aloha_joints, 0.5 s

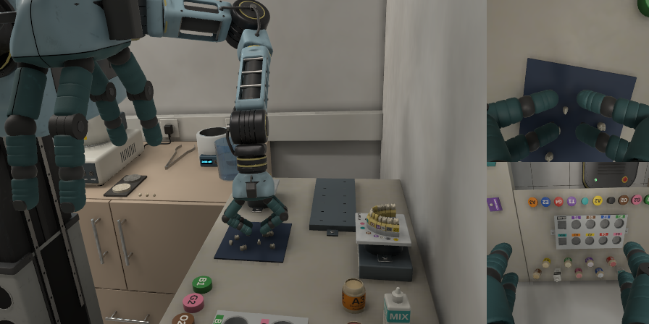R joints 20 106 -2 124 -67 96 123, 341 -360 375, 0 0 -100, 0 100 0, 112, tips 19 -66 131, 19 66 131, -19 66 131, -19 -66 131. L joints 82 37 -124 113 -115 46 -84, 358 88 34, 4 -20 -98, -98 -18 0, 15, tips 19 15 109, 19 -16 109, -19 -16 109, -19 15 109. Torso joints 832. Base. Camera 541 -655 489, -24 90 -36, 97 23 -8
[1.434, 0.639, -2.170, 1.964, -2.015, 0.797, -1.465, 0.13, 0.019, 0.015, 0.109, 0.019, -0.016, 0.109, -0.019, -0.016, 0.109, -0.019, 0.015, 0.109, 0.345, 1.858, -0.030, 2.171, -1.161, 1.676, 2.139, 1.00, 0.019, -0.066, 0.131, 0.019, 0.066, 0.131, -0.019, 0.066, 0.131, -0.019, -0.066, 0.131, 0.832, 0.000, 0.000, 0.000]

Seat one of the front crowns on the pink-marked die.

[1.402, 0.585, -2.183, 1.883, -1.991, 0.759, -1.560, 0.13, 0.019, 0.016, 0.109, 0.019, -0.016, 0.109, -0.019, -0.016, 0.110, -0.019, 0.016, 0.109, 0.347, 1.857, -0.032, 2.171, -1.161, 1.676, 2.139, 1.00, 0.019, -0.066, 0.131, 0.019, 0.066, 0.131, -0.019, 0.066, 0.131, -0.019, -0.066, 0.131, 0.832, 0.000, 0.000, 0.000]
